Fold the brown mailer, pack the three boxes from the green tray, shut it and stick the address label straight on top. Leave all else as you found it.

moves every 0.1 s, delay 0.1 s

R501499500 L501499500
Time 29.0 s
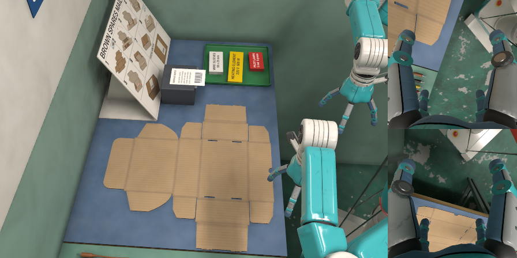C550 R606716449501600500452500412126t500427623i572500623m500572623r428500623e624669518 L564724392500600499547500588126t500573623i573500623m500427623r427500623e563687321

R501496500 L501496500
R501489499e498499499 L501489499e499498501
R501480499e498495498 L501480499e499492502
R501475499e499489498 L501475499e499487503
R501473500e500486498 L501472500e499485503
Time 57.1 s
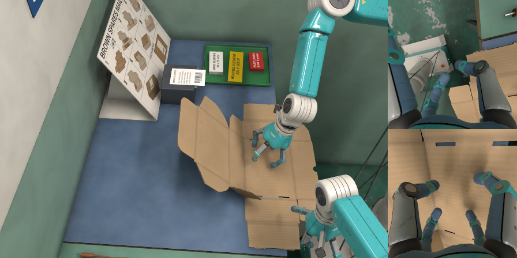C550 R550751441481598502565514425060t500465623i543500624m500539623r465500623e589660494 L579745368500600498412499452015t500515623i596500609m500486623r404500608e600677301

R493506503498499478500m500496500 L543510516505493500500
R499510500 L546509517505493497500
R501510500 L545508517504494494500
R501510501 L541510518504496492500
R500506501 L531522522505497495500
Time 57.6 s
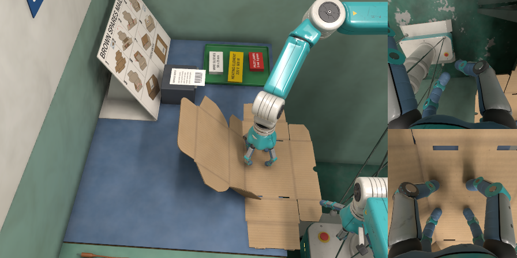C550 R549756441500600500567500426056t500465623i536500623m500535623r466500623e587670493 L603751378507600506419509443015t500515623i596500609m500486623r404500608e600685303

R501505500500500500500 L520535525505496501500
Rm500499500 L515543528506493510500
Ri499500501 L515545529507490518500
Ri498500501r499500500 L507535535507492517500
L491521542504496509500
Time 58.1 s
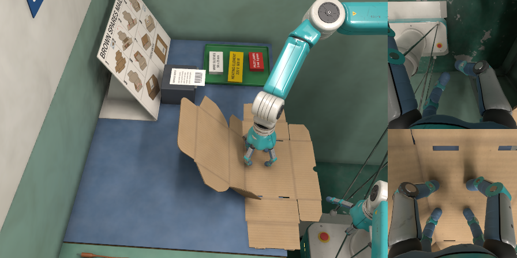C550 R549756441500600500567500426056t500465623i536500623m500535623r466500623e587670494 L611773394487598517425501434015t500515623i596500609m500486623r404500608e600713315

L486510534502499503500
L493503515
hold
hold
Ri497500501
Rm500499501
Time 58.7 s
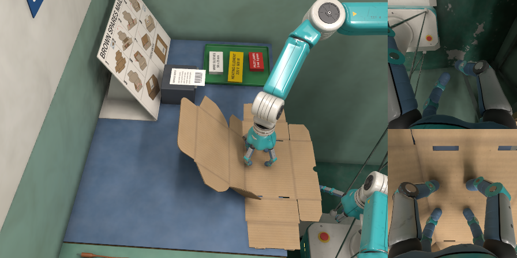C550 R549756441501600500567500426056t500465623i535500623m500535623r465500623e587671493 L608776402484597518425500433015t500515623i596500609m500486623r404500608e598717323

hold
Rr499500501 L500499499
hold
Ri497500500m500499500
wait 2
R501509500 L490498513
R501512500i496500500r500500499 L482496525
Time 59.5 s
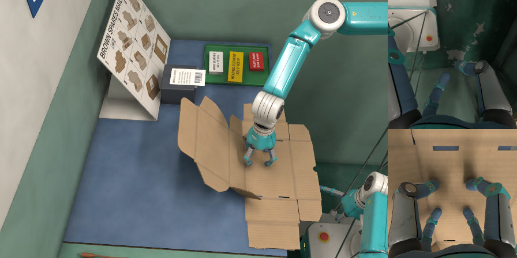C550 R549756441500600500567500426056t500465623i536500623m500535623r465500623e587671493 L607776403484597518425500433015t500515623i596500609m500486623r404500608e597717325

R501513501r500500499 L486490520
Rr500500501 L494484507
Rr500500501 L499480500499500499500
L499476500498500499500
Ri495500501 L497474500498500498500r498500498
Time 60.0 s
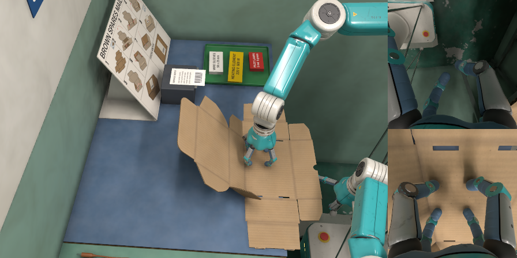C550 R549756441500600500567500426056t500465623i536500623m500535623r465500623e587671493 L603768409485597517425500433015t500515623i596500609m500486623r406500611e592713331

Rm500498501 L494472499497500498500
L490472499497500497500
L486472500497500497500r494500495
L480474501496499496500r493500494
Ri494500501 L478477501494499495500r492500494
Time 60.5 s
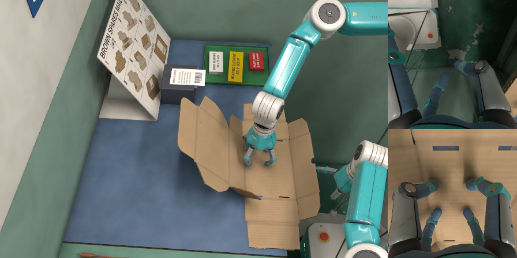C550 R549756441501600500567500426056t500465623i536500623m500535623r465500623e587671493 L600756409490599512425500434015t500515623i596500609m500486623r410500613e587705333

L475481501494499495500r492500493
L474484501494499494500r491500492
L476488502494499494500
L477492502494499495500r490500491
Rr499500501 L480496502495499496500r490500490
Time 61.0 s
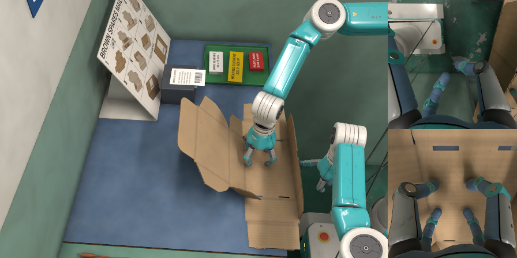C550 R549756441501600500567500426056t500465623i536500623m500535623r465500623e587671493 L588746409502600499425500434015t500515623i596500609m500486623r408500612e582695338

L482498501496499497500
Rt500501500i493500501 L485500501497499497500r489500489
L488501501497499498500r492500492
L492501501498499499500r493500492
L496501500r495500494
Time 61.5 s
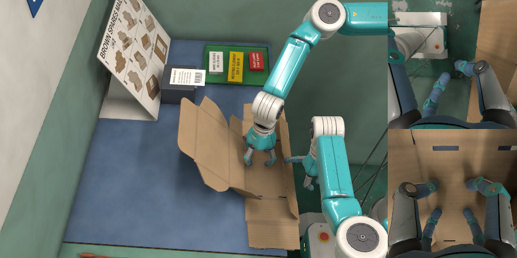C550 R549756441501600500567500426055t500466623i535500623m500535623r465500623e587671493 L581745410507599492425500434015t500515623i596500609m500486623r399500603e581693342

Rt500499500 L507500497503499502500r498500498
R501512500 L517500492506499505500r499500499
R501510500 L523504483507499507500r501500501
R501508500i493500500 L524509472508499507500r501500502
L523518462508499506500r502500503
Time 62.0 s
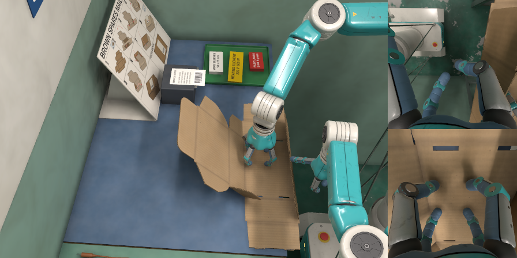C550 R549756441501600500567500426056t500465623i535500623m500535623r465500623e587671493 L587746407500600499425499434015t500515623i596500609m500486623r396500600e583694335

Ri493500500 L518524458506499505500r504500504
L511518470502499502500r506500506
R500508500 L504511486r507500508
L499508495r508500508
Rm500499500 Lr509500509
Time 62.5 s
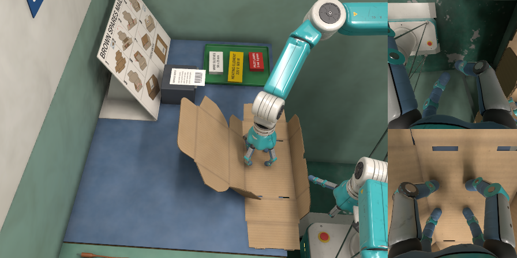C550 R549756441501600500567500426055t500465623i534500624m500534624r465500623e587671493 L595752393489599512424499435015t500515623i596500609m500486623r395500599e594698314

Ri494500499 L498506492495497494500r511500511
L498505470487497487500r512500511
L497503449479497481500r513500512
Rr500500499 L493503451480495483500r515500515
Rm500500499 L485505464484493486500r517500516
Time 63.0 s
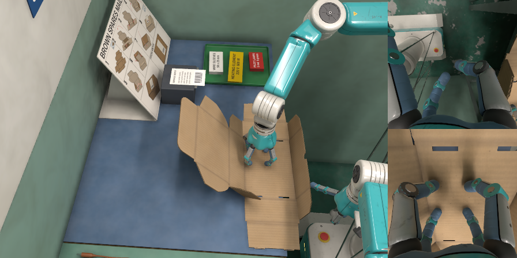C550 R549756441500600499567500425055t500465623i531500623m500534623r465500623e587671494 L596750380499600498423498437015t500515623i596500609m500486623r398500603e596691308

Ri500500501m500501500 L477492486489497489500r504500504
Rr500500501 L472482498490500490500r497500498
Ri501500501m500501501 L471481506489502490500r497500498
Ri502500501 L473482512489502491500r498500498e476485536
Ri503500501 L476483518491504492500r495500496e476476540
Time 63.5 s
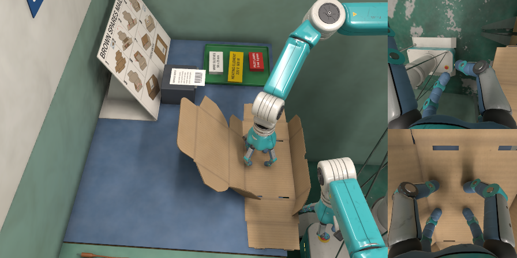C550 R549756441500600500567500426055t500465623i531500623m500534622r466500623e587671493 L585745375517597481424500436015t500515623i596500609m500486623r407500611e591687315

Ri503500501m500502501 L479486520492506494500e479473540
Ri504500501r499500501 L483491522495509496500e484479537
Ri505500501 L487495522497511498500r495500495e488485534
L493498522498511499500r495500495e492492528
Ri506500502r498500501 L497499520499510500500r495500495
